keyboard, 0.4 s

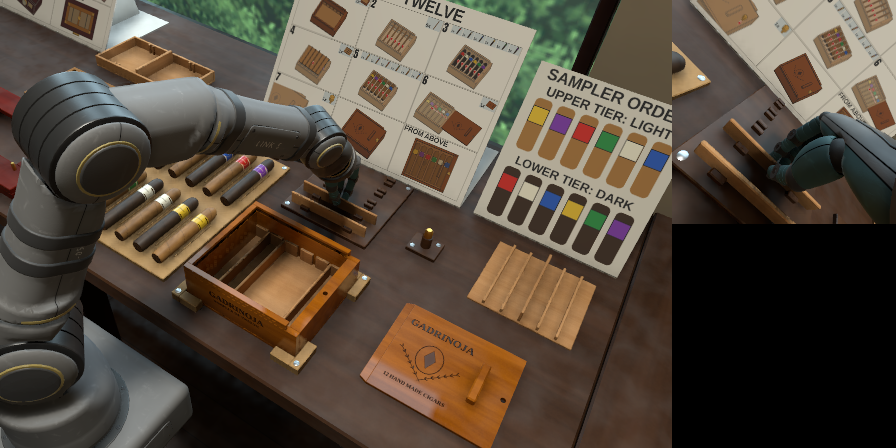R 56 635 696, 0 100 0, 53 0 85, 0, tips 12 33 104, 20 45 105, 6 45 105. Base. Camera 656, 6 71 71, 100 -8 0

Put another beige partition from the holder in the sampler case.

> a5 r48 s8 e7
